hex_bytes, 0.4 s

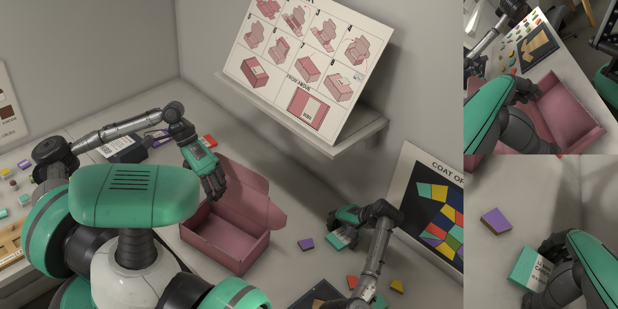R 323 1158 909, 0 100 1, -56 -1 83, 67, tips 15 6 124, 21 89 126, 4 88 125, -13 88 122, -27 88 110. L -81 982 928, 1 100 0, -70 1 71, 84, tips 15 3 125, 21 -96 126, 4 -96 126, -12 -97 122, -27 -97 106. Base. Camera 1972, 0 68 74, 100 0 0

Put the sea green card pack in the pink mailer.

8007FB80D8008008006F37FE83B7FF7FF7BE8007FA7B08008017AD8008067DA8028008008008008008001E9800800800800800800800800800800800800800800800800800800
